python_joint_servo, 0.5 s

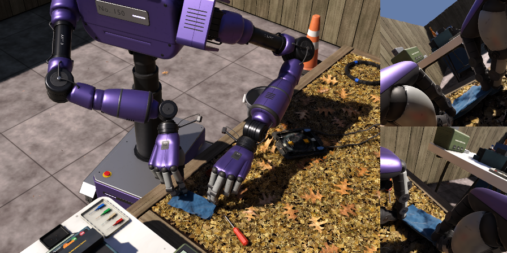R joints 69 -21 -113 87 -165 80 -60, 446 424 592, 8 32 -95, 97 20 14, 0, tips 22 80 216, 43 91 221, 11 105 217, -18 75 97, -39 73 88. L joints -54 38 22 127 37 -6 8, 438 574 593, 46 -11 -88, -88 5 -47, 0, tips 26 -71 215, 41 -85 219, 11 -92 217, -18 -75 98, -39 -73 89. Torso joints 344. Camera 1665 1085 2066, -69 -35 -63, -45 89 0
right.servo_j([1.204, -0.374, -1.967, 1.525, -2.878, 1.392, -1.054])
right.gripper.move(0.000)
right.move_thumb(0.022, 0.080, 0.216)
right.move_index(0.043, 0.091, 0.221)
right.move_middle(0.011, 0.105, 0.217)
right.move_ring(-0.018, 0.075, 0.097)
right.move_little(-0.039, 0.073, 0.088)
left.servo_j([-0.938, 0.661, 0.391, 2.211, 0.637, -0.109, 0.145])
left.gripper.move(0.000)
left.move_thumb(0.026, -0.071, 0.215)
left.move_index(0.041, -0.085, 0.219)
left.move_middle(0.011, -0.092, 0.217)
left.move_ring(-0.018, -0.075, 0.098)
left.move_little(-0.039, -0.073, 0.089)
torso.move(0.344)

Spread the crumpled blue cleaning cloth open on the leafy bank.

right.servo_j([1.206, -0.379, -1.975, 1.526, -2.866, 1.391, -1.050])
right.move_thumb(0.027, 0.082, 0.215)
right.move_index(0.041, 0.083, 0.218)
right.move_middle(0.011, 0.109, 0.218)
right.move_little(-0.038, 0.072, 0.089)
left.servo_j([-0.951, 0.665, 0.383, 2.200, 0.641, -0.080, 0.145])
left.move_thumb(0.028, -0.077, 0.213)
left.move_index(0.039, -0.079, 0.217)
left.move_middle(0.011, -0.091, 0.216)
left.move_ring(-0.017, -0.075, 0.098)
left.move_little(-0.038, -0.073, 0.089)
